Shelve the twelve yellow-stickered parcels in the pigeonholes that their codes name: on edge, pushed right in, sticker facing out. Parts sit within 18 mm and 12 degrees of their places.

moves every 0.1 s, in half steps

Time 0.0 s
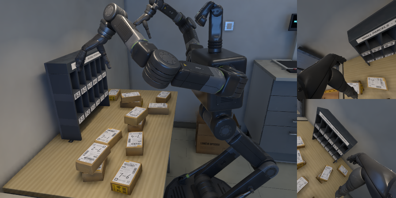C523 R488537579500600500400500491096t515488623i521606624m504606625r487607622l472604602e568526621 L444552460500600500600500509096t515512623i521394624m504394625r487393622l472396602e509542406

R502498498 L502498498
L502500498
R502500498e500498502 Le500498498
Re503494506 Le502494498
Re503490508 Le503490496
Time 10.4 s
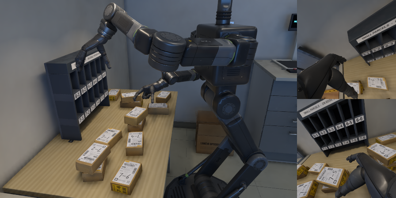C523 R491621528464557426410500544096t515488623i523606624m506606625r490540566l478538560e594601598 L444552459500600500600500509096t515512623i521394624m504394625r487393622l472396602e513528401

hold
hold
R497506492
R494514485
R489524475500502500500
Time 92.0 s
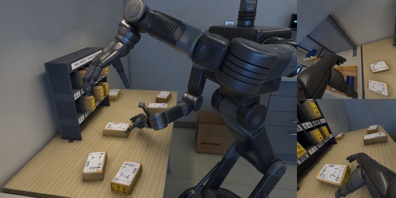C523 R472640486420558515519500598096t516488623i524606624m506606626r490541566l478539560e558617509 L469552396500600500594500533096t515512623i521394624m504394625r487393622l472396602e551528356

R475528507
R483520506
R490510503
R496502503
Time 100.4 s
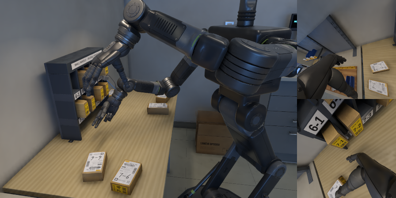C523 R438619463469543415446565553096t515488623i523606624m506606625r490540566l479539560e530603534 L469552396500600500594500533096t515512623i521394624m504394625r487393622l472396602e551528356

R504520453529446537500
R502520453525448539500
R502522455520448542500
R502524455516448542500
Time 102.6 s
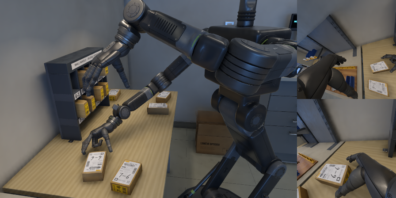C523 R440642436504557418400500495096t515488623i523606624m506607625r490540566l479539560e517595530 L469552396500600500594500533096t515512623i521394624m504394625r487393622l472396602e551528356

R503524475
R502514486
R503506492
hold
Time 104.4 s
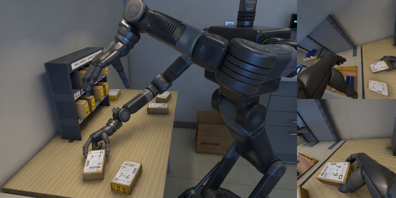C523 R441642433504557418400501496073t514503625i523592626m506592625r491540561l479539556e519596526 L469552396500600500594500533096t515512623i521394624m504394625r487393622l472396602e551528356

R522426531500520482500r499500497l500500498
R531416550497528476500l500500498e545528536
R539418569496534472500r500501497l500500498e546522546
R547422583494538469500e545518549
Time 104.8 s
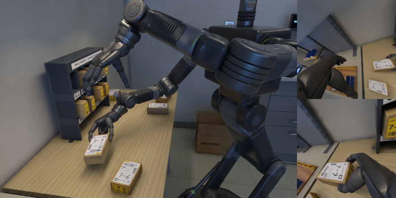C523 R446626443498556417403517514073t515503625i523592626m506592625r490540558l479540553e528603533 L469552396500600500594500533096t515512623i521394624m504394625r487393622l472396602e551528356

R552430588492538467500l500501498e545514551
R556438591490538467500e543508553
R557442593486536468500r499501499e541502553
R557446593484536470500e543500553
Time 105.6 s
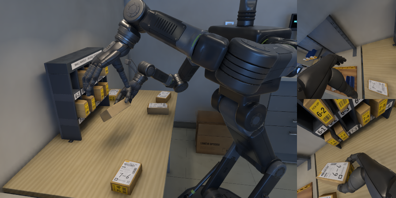C523 R466603483473546415439560552073t515503625i523592626m506592625r490543556l478542551e548604554 L469552396500600500594500533096t515512623i521394624m504394625r487393622l472396602e551528356

R553456600475536475500
R551458600473536477500
R550458602473536479500
R547460601471536482500
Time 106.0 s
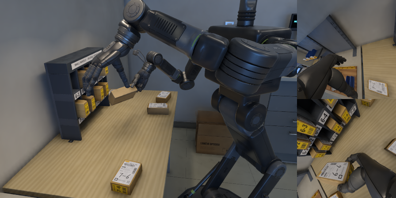C523 R475594504456536418465577553073t515503625i523592626m506592625r490543556l478542551e561604562 L469552396500600500594500533096t515512623i521394624m504394625r487393622l472396602e551528356

R543460601470536484500
R540460604468538486500
R536462604468536488500
R530462605466536490500
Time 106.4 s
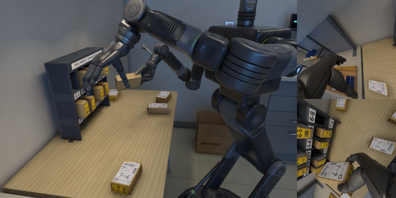C523 R483586527438525426487590542073t516503625i523592626m506592625r490543556l478542551e572605562 L469552396500600500594500533096t515512623i521394624m504394625r487393622l472396602e551528356

R520462606465536493500
R506464606465538496500
R487468603466538498500
R466472593466538500500
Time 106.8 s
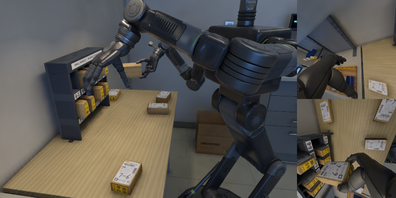C523 R484579550420512441499598521073t516503625i523592625m506592625r490543556l478542551e573605561 L469552396500600500594500533096t515512623i521394624m504394625r487393622l472396602e551528356

R450478577468534502500t499521499m501488499
R446484553474528503500
R457490530482520502500
R475492511490512501500
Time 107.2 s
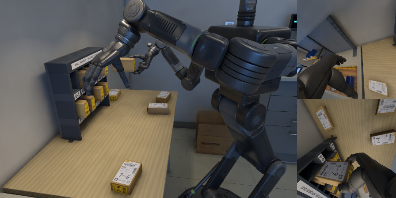C523 R473575563410502457501600502073t515503625i523592626m507592625r490543556l478542551e566605561 L469552396500600500594500533096t515512623i521394624m504394625r487393622l472396602e551528356

R490494503
hold
R502498498500500502500
hold
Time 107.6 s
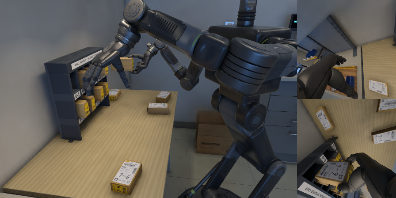C523 R472575564409500459501600500073t515503625i523592626m507592625r490543556l478542551e565605561 L469552396500600500594500533096t515512623i521394624m504394625r487393622l472396602e551528356

hold
hold
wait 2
R503496496
hold
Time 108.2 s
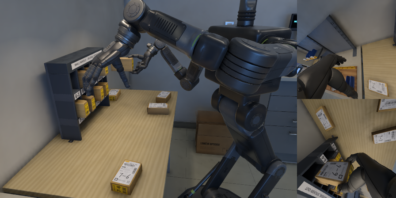C523 R472575564409500459500600500073t515503625i523592626m507592625r490543556l478542551e565605561 L469552396500600500594500533096t515512623i521394624m504394625r487393622l472396602e551528356

hold
hold
R494496499
R484496502502502500500
R468496504502504500500
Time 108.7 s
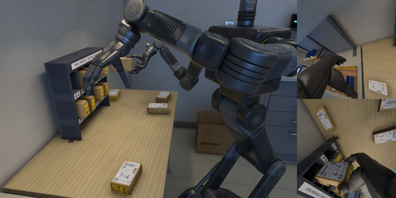C523 R469575564408501460501600500073t515503625i523592626m507592625r490543556l478542551e564604561 L469552396500600500594500533096t515512623i521394624m504394625r487393622l472396602e551528356

R458496505
R450496506500502502500
R447498509500502502500
R443498509
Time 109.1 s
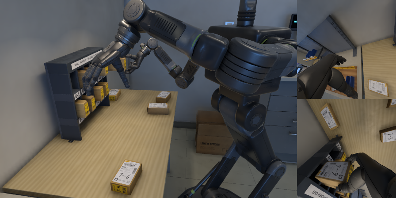C523 R458575566408501461500600500073t515503625i523592626m507592625r490543556l478542551e557602563 L469552396500600500594500533096t515512623i521394624m504394625r487393622l472396602e551528356

R443498509
R441498512
R441498512
R439500512
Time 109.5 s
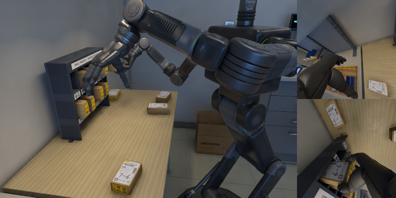C523 R445576569408501461500600500073t515503625i523592626m507592625r490543556l478542551e549598565 L469552396500600500594500533096t515512623i521394624m504394625r487393622l472396602e551528356

R439500510
R447502509e467476510
R457500508
R472500506
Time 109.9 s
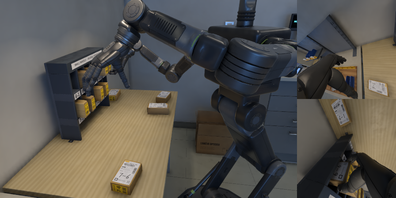C523 R434577571408501461500600500073t515503625i523592626m507592625r490543556l478542551e541593567 L469552396500600500594500533096t515512623i521394624m504394625r487393622l472396602e551528356

R484496502
R494498501
hold
R502496498
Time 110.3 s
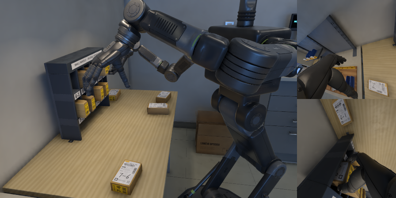C523 R432577571408501461501600500073t515503625i523592626m507592625r490543556l478542551e539592567 L469552396500600500594500533096t515512623i521394624m504394625r487393622l472396602e551528356

hold
hold
hold
R502498500500500500500t501511501i500494501m500494500
R502500500t501500500i500501500m500499500
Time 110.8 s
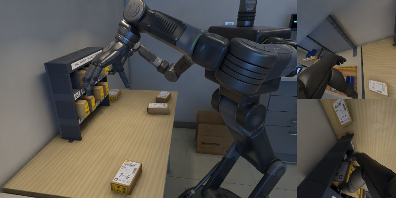C523 R433577571408501461501600500074t514502625i523592626m507592625r490543556l478542551e539592567 L469552396500600500594500533096t515512623i521394624m504394625r487393622l472396602e551528356

R504500497t500499500m500501500
R504500497t500499500i500501500m500502500
R504500497t500499500i500501500m500502500
R506500497t500498500i500502500m500502500
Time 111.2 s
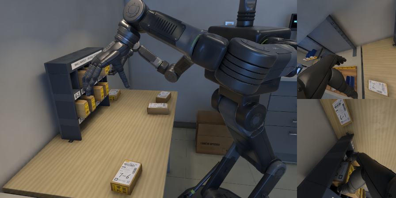C523 R433578571408501461501600500079t515500625i523595625m507595625r490543556l478542551e540592566 L469552396500600500594500533096t515512623i521394624m504394625r487393622l472396602e551528356

R512498496t500492500i500508500m500507500r500498504l501498502
R518496498t500487498m500511500r500499503l500499503
R534494498502500500500t500490498i500506499r500498507l501498506
R552494497504498499500i500504499r500499504
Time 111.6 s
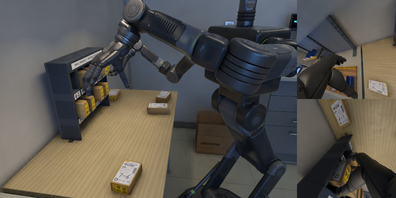C523 R437577571408501461501600501096t515488623i524603625m507606625r490541561l479540556e542593566 L469552396500600500594500533096t515512623i521394624m504394625r487393622l472396602e551528356

R575496500512490498500t500499500r500500504l500500503
R594498506520480497500r500500502l500500502
R605504515530472498500r500500502l500500502
R610512524538466499500
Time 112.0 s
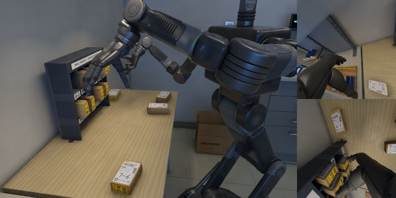C523 R456578572414510449501598518096t515488623i524605625m507606625r490541565l478539559e554596569 L469552396500600500594500533096t515512623i521394624m504394625r487393622l472396602e551528356

R611520534542462501500r500499501
R608524540543462502500r500499501
R605528547543462504500
R602532551543460508500r500500501
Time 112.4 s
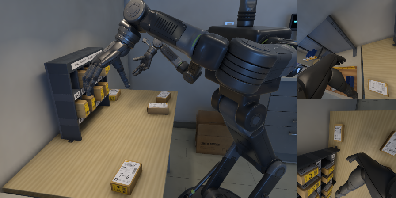C523 R479585581430526434490589545096t515488623i524605625m507606625r490540566l478539559e570597572 L469552396500600500594500533096t515512623i521394624m504394625r487393622l472396602e551528356

R598536554544460510500
R596540556542462513500
R590544557541462517500
R588546559539462519500
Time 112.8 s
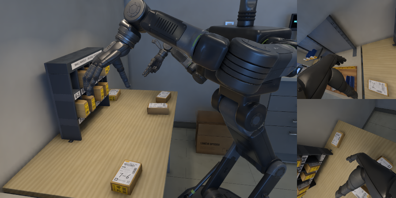C523 R499594593445540426467570563096t515488623i524605625m507606625r490540566l478539559e586597570 L469552396500600500594500533096t515512623i521394624m504394625r487393622l472396602e551528356

R586548559537462521500
R584552560535462524500
R580556560536462526500
R578560560534462528500
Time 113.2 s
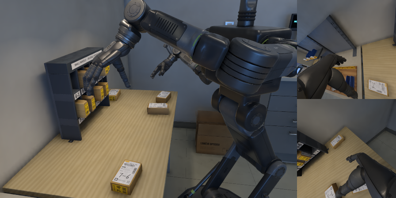C523 R517606606458550425439546565096t515488623i524605625m507606625r490540566l478539559e596598567 L469552396500600500594500533096t515512623i521394624m504394625r487393622l472396602e551528356

R574564559532464530500
R572570557528464533500
R563576552526462533500
R555580547524464533500
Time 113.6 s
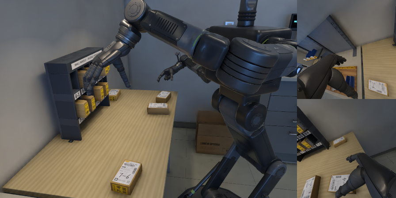C523 R531621617465555425416517552096t515488623i524605625m507606625r490540566l478539559e596596569 L469552396500600500594500533096t515512623i521394624m504394625r487393622l472396602e551528356

R539574535520470528500
R525558521515478522500
R513536508510486513500
R506518501507492505500
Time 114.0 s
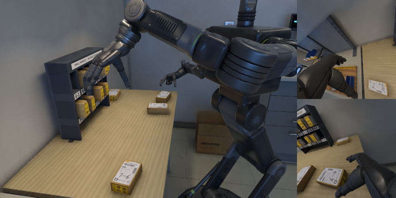C523 R536632622467557425408501540096t515488623i524605625m507606625r490540566l478539559e589591576 L469552396500600500594500533096t515512623i521394624m504394625r487393622l472396602e551528356

hold
hold
R500498498500500500500
hold
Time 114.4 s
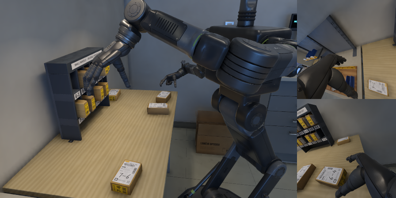C523 R536633622468558425408500539096t515488623i524605625m507606625r490540566l478539559e588590577 L469552396500600500594500533096t515512623i521394624m504394625r487393622l472396602e551528356

hold
R497504490
R494512483
R488524471
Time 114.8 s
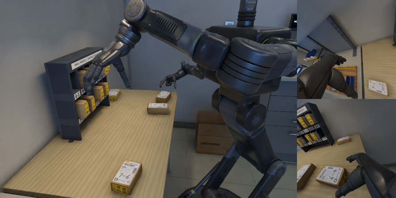C523 R535635620468557425408500539096t515488623i524605625m507606625r490540566l478539559e588591576 L469552396500600500594500533096t515512623i521394624m504394625r487393622l472396602e551528356

R485532466
R485538464
R485536466
R488526471
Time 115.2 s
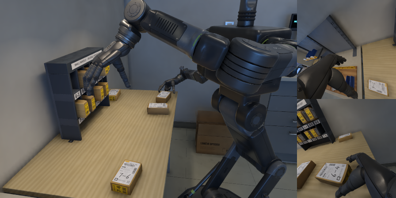C523 R532642613468557425408500539096t515488623i524605625m507606625r490540566l478539559e588597570 L469552396500600500594500533096t515512623i521394624m504394625r487393622l472396602e551528356

R491518479
R494510487
hold
R499500496
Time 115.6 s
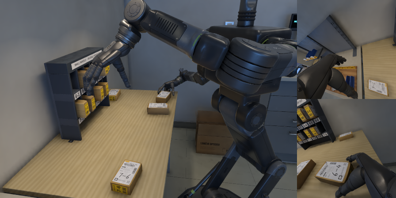C523 R531645611468558425408500539096t515488623i524605625m507606625r490540566l478539559e588599568 L469552396500600500594500533096t515512623i521394624m504394625r487393622l472396602e551528356

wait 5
R498498498
hold
hold
hold
Rt500505501i500494501m500494500
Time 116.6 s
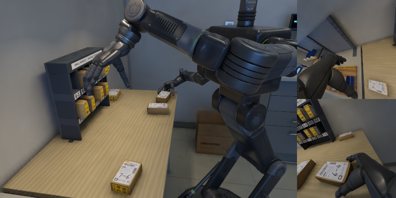C523 R531645611468558425408500539096t515488623i524605625m507606625r490540566l478539559e588599568 L469552396500600500594500533096t515512623i521394624m504394625r487393622l472396602e551528356

Rt500511501i500488501m500488500
Rt500511501i500490500m500488500
Rt500512500i500494498m500488500
Rt500512500i500493499m500488500
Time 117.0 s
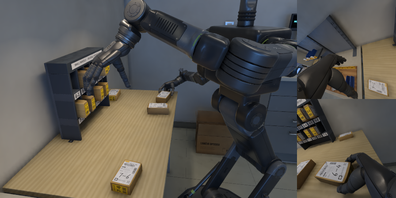C523 R531645611468558425408500539077t515501624i523592625m507592625r490540566l478539559e588599568 L469552396500600500594500533096t515512623i521394624m504394625r487393622l472396602e551528356

Rt500501500i500495500m500492500
Rt501508501i500497501m500497500r500500499
Rt501518501i500495501m500495500r500500497l501500498
Rt501526499i500492500m500492499
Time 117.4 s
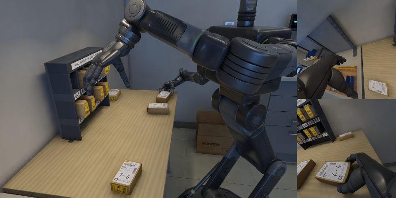C523 R531645611468558425408500539073t515502625i524591626m507591626r490540565l479539559e588599568 L469552396500600500594500533096t515512623i521394624m504394625r487393622l472396602e551528356

Rt501523499i499490500m499490499r500500497l501500497
R500492498i499488500m499488498r500500497
R500482498500502500500r500500497l500500498
R497462492497506496500r500500497l500500498
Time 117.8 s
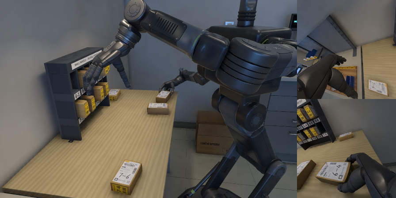C523 R531644611468558425408500540071t515504625i523590625m506590625r490540561l479540556e589599567 L469552396500600500594500533096t515512623i521394624m504394625r487393622l472396602e551528356

R496438484494512489500
R490420469489518481500i500489500m500489499r500501497l500501498
R483414450484526474500
R475414433478532471500t501522499r500501498l500501498
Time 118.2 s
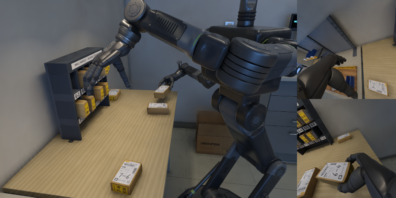C523 R529630605466557425415515550071t515504625i523590625m506590625r490541558l479540553e597603559 L469552396500600500594500533096t515512623i521394624m504394625r487393622l472396602e551528356

R470416423476534469500
R467422418474534471500r499501499l500501498
R463426414472534471500e510510470
R462432412470532474500
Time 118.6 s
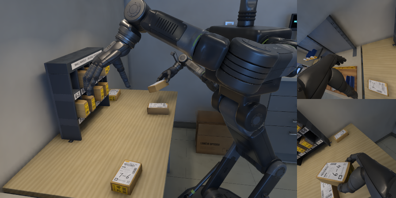C523 R522614589459552425435541564071t515504625i523590625m506590625r490542557l478542551e603605551 L469552396500600500594500533096t515512623i521394624m504394625r487393622l472396602e551528356

R458434411469532476500r500501499
R458438411467534476500
R456438409465534478500e485502510
R454442409463534481500e487496522
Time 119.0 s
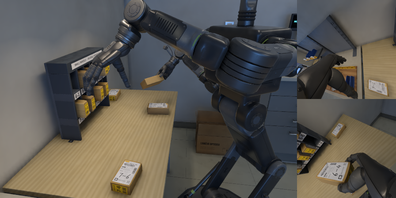C523 R513601571449543426460565565071t515504625i523590625m506590625r490543556l478542551e601606550 L469552396500600500594500533096t515512623i521394624m504394625r487393622l472396602e551528356

R452444411463534483500e484488534
R448446412462534485500e473490538
R444446412460534487500e461488543
R440450413460534489500e447490541
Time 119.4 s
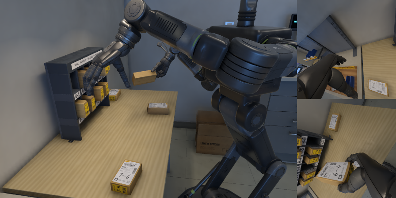C523 R502590553436531430483584552071t515504625i523590625m506590625r490543556l478542551e596604557 L469552396500600500594500533096t515512623i521394624m504394625r487393622l472396602e551528356

R435452416461534491500e425500530
R429456423459532495500
R422458428459534497500
R415462436459534497500e388520474
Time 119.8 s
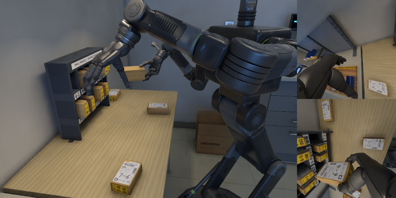C523 R487580537421516440497596529071t515504625i524590625m506590625r490543556l478542551e577605561 L469552396500600500594500533096t515512623i521394624m504394625r487393622l472396602e551528356

R409468449460534501500e392522458
R413476465464530503500e413518453
R429486479472524504500e435514452
R454492490480516503500e457514451
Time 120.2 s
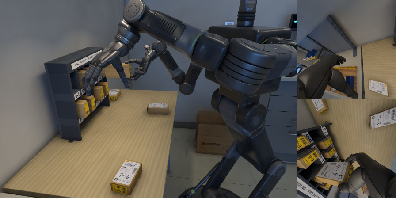C523 R469575530410503456500600505071t515504625i524590625m506590625r490543556l478542551e559609552 L469552396500600500594500533096t515512623i521394624m504394625r487393622l472396602e551528356

R477496497488508502500e474512459
R492496501e486508474
hold
hold
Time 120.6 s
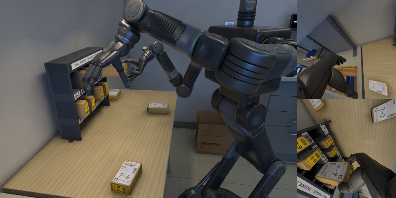C523 R465575530409500459500600500071t515504625i524590625m506590625r490543556l478542551e555610546 L469552396500600500594500533096t515512623i521394624m504394625r487393622l472396602e551528356

hold
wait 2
R506496499
hold
hold
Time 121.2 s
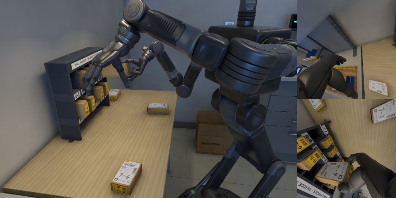C523 R465575530409500459500600500071t515504625i524590625m506590625r490543556l478542551e555610546 L469552396500600500594500533096t515512623i521394624m504394625r487393622l472396602e551528356

hold
R494500499500502502500
R484500500502504502500
R472502502502504500500
R460500503502504500500e468496486
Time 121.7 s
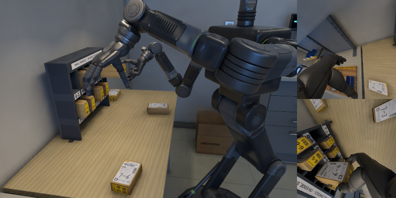C523 R462575530408500461500600501071t515504625i524590625m506590625r490543556l478542551e553610546 L469552396500600500594500533096t515512623i521394624m504394625r487393622l472396602e551528356

R450500506e456498471
R446500507e455494478
R445500509
R445498511e458486485
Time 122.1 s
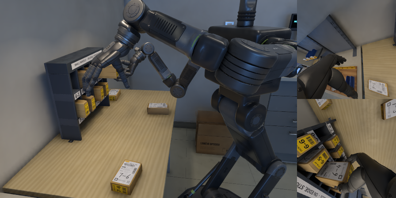C523 R450576532408500462500600501071t515504625i524590625m506590625r490543556l478542551e544609542 L469552396500600500594500533096t515512623i521394624m504394625r487393622l472396602e551528356

R443498511e452486472
R439498510e453484478
R437500510
R439500512
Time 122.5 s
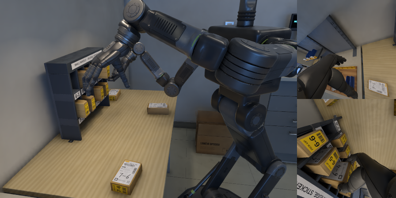C523 R437577534408500461500600501071t515504625i524590625m506590625r490543556l478542551e535605539 L469552396500600500594500533096t515512623i521394624m504394625r487393622l472396602e551528356

R449502511
R459500507
R472500506
R484498502
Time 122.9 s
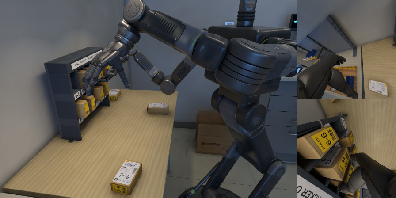C523 R428578536408500462500600501071t515504625i524590625m506590625r490543556l478542551e529602539 L469552396500600500594500533096t515512623i521394624m504394625r487393622l472396602e551528356

R494498501
R498496500
hold
hold
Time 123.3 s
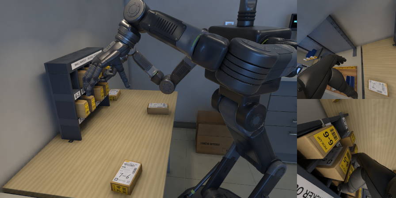C523 R427578536408500462500600501071t515504625i523590625m506590625r490543556l478542551e529601539 L469552396500600500594500533096t515512623i521394624m504394625r487393622l472396602e551528356

hold
R502498500t500511500i499495500m500495500
R502500500t501500500i500501500m500499500
R504502499t500499500m500501500
Rt500499500i500501500m500501500
R504500497t500499500i500502500m500502500
